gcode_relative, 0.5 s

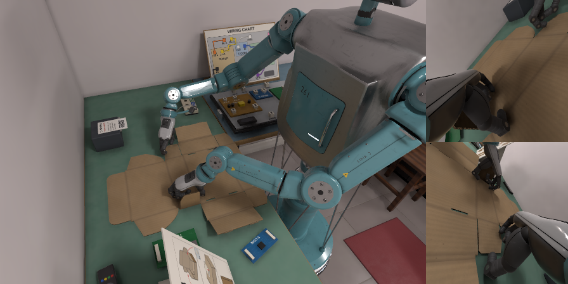R 533 -292 0, 7 8 -99, 60 79 10, 32, tips 14 15 107, 16 79 108, 6 44 74. L 533 -39 -1, 0 -1 -100, -96 27 0, 30, tips 15 -16 107, 16 -78 107, 6 -44 74. Base. Camera 661 467 728, -29 -68 -67, -92 39 1

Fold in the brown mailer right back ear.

T1 G91 G1 X-0.4 Y1.4 Z6.6 A0.0 B0.0 C0.0 S30.1
T1 M100 (thumb) 1.1 0.3 -0.3
T2 G91 G1 X-0.1 Y-0.7 Z-0.1 A0.0 B0.0 C0.0 S31.9
T2 M100 (thumb) 1.1 1.0 0.5
